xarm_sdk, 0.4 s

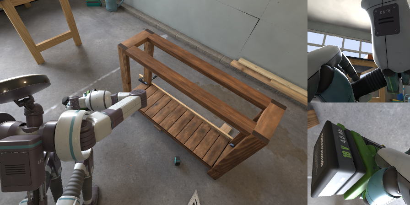R 754 -40 427, 99 7 -11, -11 5 -99, 0, tips 17 68 145, 31 77 152, 8 87 154. L 695 47 361, 95 -5 -31, -29 -53 -80, 34, tips 22 -21 154, 21 -97 154, 9 -54 93. Base. Camera -208 -481 1585, 59 -8 -80, -6 -100 6
right.set_servo_cartesian([753.8, -40.1, 426.7, -96.2, 3.5, -86.3])
right.set_gripper_position(0)
right.move_thumb(17.4, 67.9, 144.7)
right.move_index(30.9, 76.6, 151.9)
right.move_middle(8.0, 87.4, 154.0)
left.set_servo_cartesian([694.9, 47.3, 360.8, -111.2, -31.1, -81.9])
left.set_gripper_position(245)
left.move_thumb(21.7, -21.0, 153.6)
left.move_index(21.2, -96.8, 154.5)
left.move_middle(8.5, -54.4, 93.1)
base.move(0.0, 0.0, 0.0)

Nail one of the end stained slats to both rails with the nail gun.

right.set_servo_cartesian([752.1, -39.2, 432.3, -98.1, 5.7, -86.3])
right.move_thumb(24.2, 73.2, 142.4)
right.move_index(29.9, 67.3, 149.4)
right.move_middle(6.4, 73.7, 150.9)
left.set_servo_cartesian([719.3, 44.2, 357.0, -111.3, -31.1, -82.0])
left.set_gripper_position(237)
left.move_thumb(21.6, -20.5, 153.4)
left.move_index(21.9, -94.7, 154.6)
left.move_middle(8.5, -54.3, 93.0)
base.move(0.1, -0.1, 0.0)
